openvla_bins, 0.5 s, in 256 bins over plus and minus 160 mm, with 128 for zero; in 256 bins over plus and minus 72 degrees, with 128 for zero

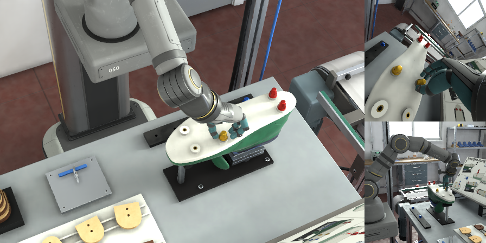R 86 24 1250, -5 58 81, 98 -12 15, 22, tips 13 22 105, 20 57 105, 6 57 105. Base. Camera 1223, 5 -58 -81

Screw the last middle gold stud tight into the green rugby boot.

127 128 128 128 123 120 66 128 130 128 128 126 128 128 127 128 128 128 128
